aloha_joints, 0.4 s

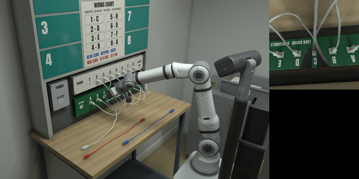R joints -16 9 103 -35 27 46, 661 116 119, 74 -6 -68, 7 100 0, 11. Torso joints 289. Base. Camera -236 1134 774, 52 -75 -41, -81 -58 2
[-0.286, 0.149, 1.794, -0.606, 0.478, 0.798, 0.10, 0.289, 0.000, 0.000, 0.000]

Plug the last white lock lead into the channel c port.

[-0.269, 0.198, 1.737, -0.584, 0.474, 0.763, 0.00, 0.289, 0.000, 0.000, 0.000]
